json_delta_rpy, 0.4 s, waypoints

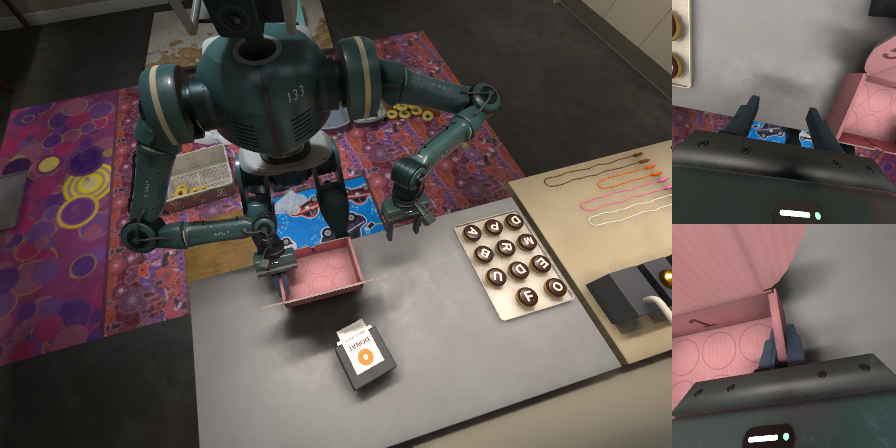R 390 -70 40, 66 3 -75, 6 -100 1, 9. L 329 285 151, 23 3 -97, 8 -100 -1, 66. Base. Camera 693 40 946, -47 8 -88, 20 98 -2

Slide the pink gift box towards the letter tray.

{"right": {"position": {"x": -0.1, "y": 0.0, "z": 0.2}, "rotation": {"roll": 0.1, "pitch": 0.0, "yaw": 0.0}, "grip": 0.01}, "left": {"position": {"x": -0.1, "y": 0.0, "z": 0.0}}, "base": {"forward": 2.6, "left": 69.4, "turn_left": -0.8}}
